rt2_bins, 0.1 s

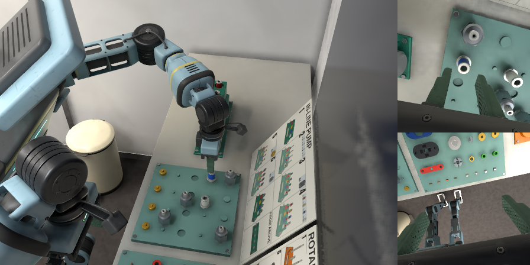R 423 -280 378, 0 0 -100, 0 -100 0, 110. L 571 215 83, 1 0 -100, 0 -100 0, 37. Base. Camera 675 -589 982, -13 71 -69, 99 17 -1

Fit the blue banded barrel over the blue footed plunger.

0 128 128 128 128 128 128 0 128 128 125 128 128 128 169 128 128 128
